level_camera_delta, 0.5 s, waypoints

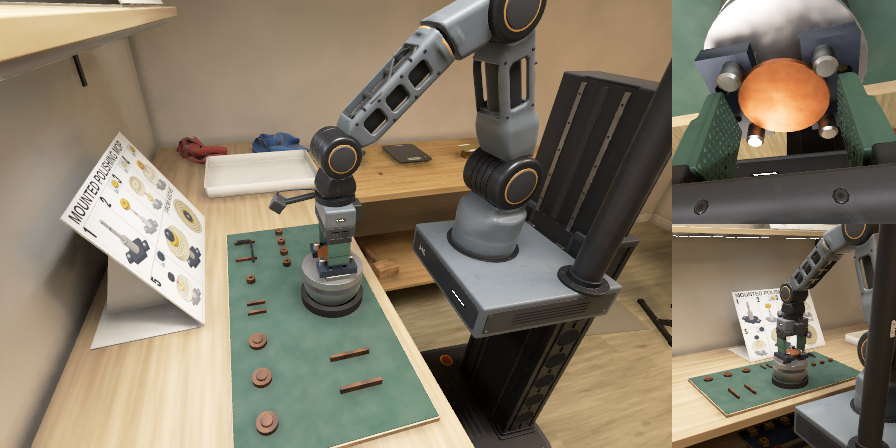R 4 389 550, 0 100 0, -24 1 97, 67. Base. Camera 526, 1 52 85, 100 -2 0

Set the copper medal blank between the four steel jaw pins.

R535440510500500499500 B500500500
